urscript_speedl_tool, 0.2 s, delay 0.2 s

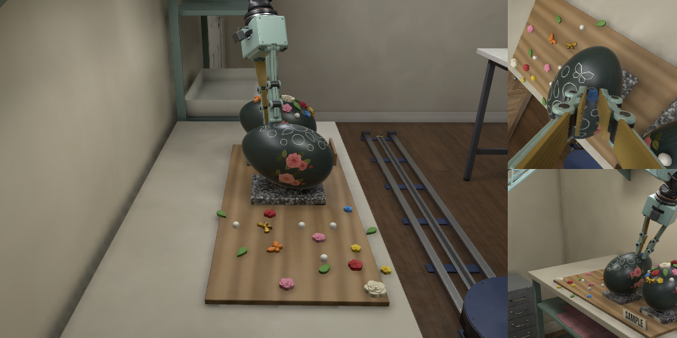R 44 372 1112, 10 89 -44, -38 44 81, 20. Base. Camera 1446, 0 43 90, 100 1 0

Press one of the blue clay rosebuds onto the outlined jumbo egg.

speedl(in_tool([0.001, 0.002, -0.009, 0.00, 0.00, 0.00]), a=5)
rq_move(240)
set_base([0.000, 0.000, 0.00])
